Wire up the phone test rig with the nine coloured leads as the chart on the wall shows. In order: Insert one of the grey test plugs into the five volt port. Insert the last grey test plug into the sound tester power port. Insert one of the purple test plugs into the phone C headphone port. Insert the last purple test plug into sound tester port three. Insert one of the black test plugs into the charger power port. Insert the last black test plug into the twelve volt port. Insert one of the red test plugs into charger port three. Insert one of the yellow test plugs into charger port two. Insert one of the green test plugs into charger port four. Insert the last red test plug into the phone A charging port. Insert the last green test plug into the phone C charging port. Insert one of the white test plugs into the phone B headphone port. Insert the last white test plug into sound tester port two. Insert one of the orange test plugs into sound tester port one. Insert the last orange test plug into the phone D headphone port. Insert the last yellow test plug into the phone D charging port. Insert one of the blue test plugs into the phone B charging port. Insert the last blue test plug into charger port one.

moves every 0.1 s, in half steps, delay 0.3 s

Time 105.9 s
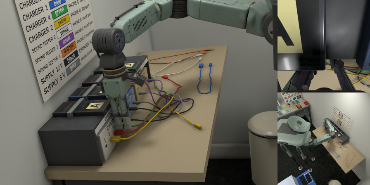C522 R470618510500600500527500596032e523553583

R534422531499514498500e536460527
R544432546499516498500e540488545
R549452568502516499500e549504558
R551468582502516499500e560502565
R544484593500516497500e569500567
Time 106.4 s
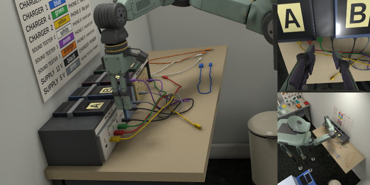C522 R476599516499600499537501593042e531544588

R538494601500518497500e575502565
R533500605500516497500e577508561
R530502608502516499500e579510557
R528500605500516500500e577510548
R529502606500518500500e577512542
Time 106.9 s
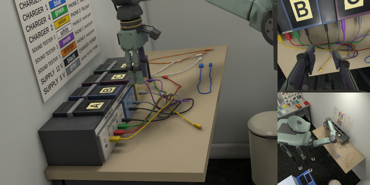C522 R487595537500600500549500587042e549545605

R529504603502516499500e581498534
R528508605502516499500e581496528
R527522597502516499500e573506525
R525538592500518500500
R522556586502518499500
